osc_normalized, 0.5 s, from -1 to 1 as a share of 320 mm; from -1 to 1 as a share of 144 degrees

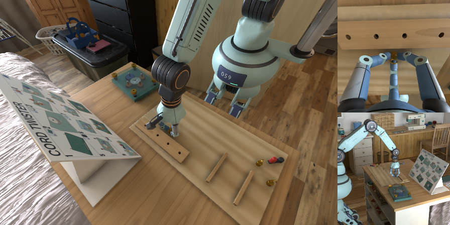R 501 -26 823, 1 1 -100, -55 -84 -1, 13, tips 0 -16 146, 13 9 146, -10 6 144. Base. Camera 741 173 1306, -47 -42 -78, -64 76 -2

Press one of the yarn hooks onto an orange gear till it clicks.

[-0.017, 0.002, 0.000, 0.000, 0.000, 0.000, 0.87, 0.000, -0.006, 0.003, 0.007, 0.004, 0.005, 0.000, 0.000, 0.000, 0.000, 0.000, 0.000]
